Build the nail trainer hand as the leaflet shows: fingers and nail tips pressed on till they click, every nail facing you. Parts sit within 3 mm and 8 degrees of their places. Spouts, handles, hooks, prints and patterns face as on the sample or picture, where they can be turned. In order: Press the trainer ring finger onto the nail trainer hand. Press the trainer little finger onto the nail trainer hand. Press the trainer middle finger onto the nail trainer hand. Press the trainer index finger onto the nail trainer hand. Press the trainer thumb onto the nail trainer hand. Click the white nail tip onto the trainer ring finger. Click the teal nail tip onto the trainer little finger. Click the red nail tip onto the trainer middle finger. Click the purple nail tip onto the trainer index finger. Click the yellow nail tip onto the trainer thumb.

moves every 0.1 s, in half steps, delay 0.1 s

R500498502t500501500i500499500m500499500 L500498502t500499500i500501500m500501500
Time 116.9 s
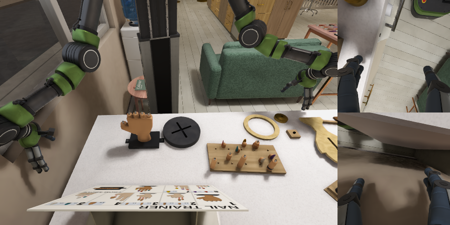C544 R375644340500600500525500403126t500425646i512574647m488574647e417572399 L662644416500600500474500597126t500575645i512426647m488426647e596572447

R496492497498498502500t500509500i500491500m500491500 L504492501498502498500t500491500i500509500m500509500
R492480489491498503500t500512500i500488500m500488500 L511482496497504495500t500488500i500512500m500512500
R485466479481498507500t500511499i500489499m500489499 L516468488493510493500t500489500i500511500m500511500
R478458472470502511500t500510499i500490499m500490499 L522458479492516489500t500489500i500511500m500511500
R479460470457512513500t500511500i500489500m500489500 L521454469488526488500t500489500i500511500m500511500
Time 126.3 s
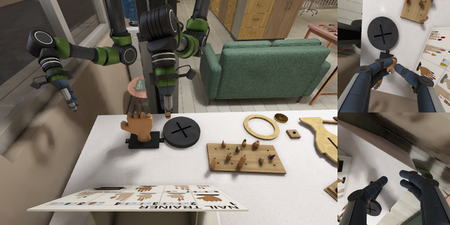C544 R404609370512598483445520581026t500478646i512521647m488521647e443592452 L496592347501600507512507401004t500509644i512490646m488487646e526575431

L403486549499516504500
L427506539499514504500
L453520527t500475486i500523488m500527486
L477530515
L491524507
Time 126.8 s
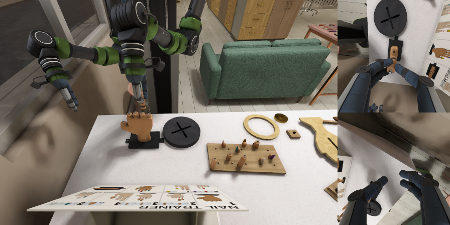C544 R404609371512598483445521581026t500478646i512521647m488521647e443592452 L476591356500600507501507400004t500509644i512490646m488487646e518574434

hold
L502506502
hold
hold
hold
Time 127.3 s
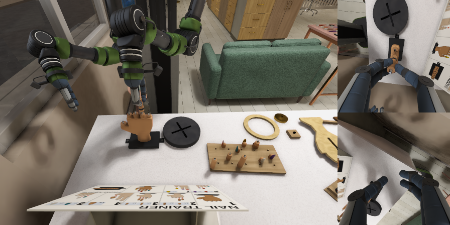C544 R404609370512598483445521581026t500478646i512521647m488521647e443592452 L474594357500600507500507400004t500510644i512490646m488487646e518575435

hold
L502500500504500501500
L500504498510500502500
L500508498
L500510500
L500512502
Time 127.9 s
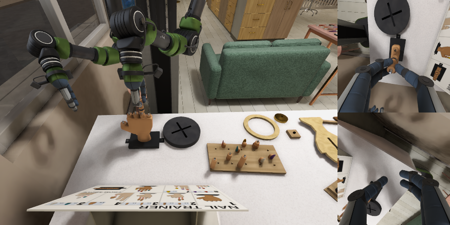C544 R404609371512598483445521581026t500478646i512521647m488521647e443592452 L474595356499599511500511401004t500510644i512490646m488487646e518574433

L501512504
L501514504
L502512502
L502514502
L502514502
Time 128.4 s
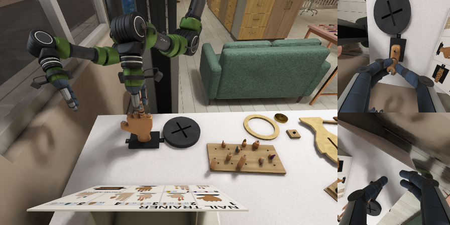C544 R404609371512598483445521581026t500478646i512521647m488521647e443592452 L474598356499599512500512401004t500510644i512490646m488487646e519574434

L502516502m500527485
L501520504
L501522504
L501528504
L502532502t500473483i500522489m500524488
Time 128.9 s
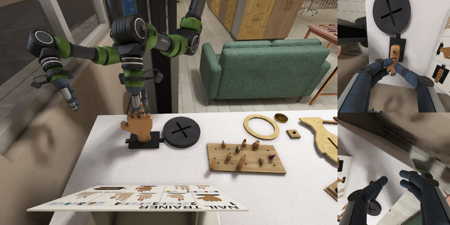C544 R404609371512598483445521581026t500478646i512521647m488521647e443592452 L474599356499599511500511401004t500510644i512490646m488488646e519574434

L501536504
L501540504
L501544504
L500500498500500500500
hold
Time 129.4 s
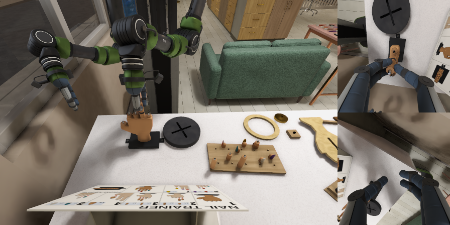C544 R404609371512598483445521581026t500478646i512521647m488521647e443592452 L474599356498599511500511401003t500508642i512488645m488486646e519574434

hold
hold
hold
hold
L500498500
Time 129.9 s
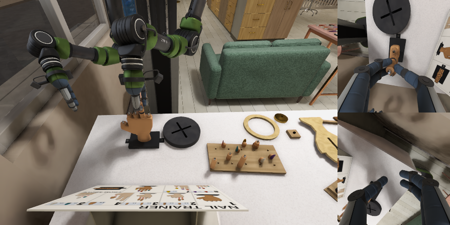C544 R404609371512598483445521581026t500478646i512521647m488521647e443592452 L474599356499599511500511401004t500508642i512488646m488486646e519574434

L500494500
L500492500
hold
hold
L502498502500500500500
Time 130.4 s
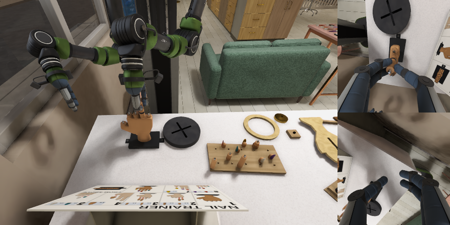C544 R404609370512598483445521581026t500478646i512521647m488521647e443592452 L474599356499599512500512401004t500508642i512489646m488486646e519574434

hold
L502498502
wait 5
Lt500476486i500522489m500524489
Lt500488495i500511496m500512496
Lt500501500i500500501m500500501
Lt500501500i500498500m500499500
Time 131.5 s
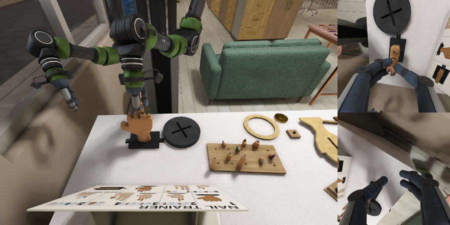C544 R404609371512598483445521581026t500478646i512521647m488521647e443592452 L474598356499599512500512401005t500509643i512488646m488486647e519574434

L502500502t500502499i500497499m500498499
Lt500503499i500497499m500497499
Lt500506500i500494500m500496499
Lt500507502i500493501m500495500
Lt500506502i500493501
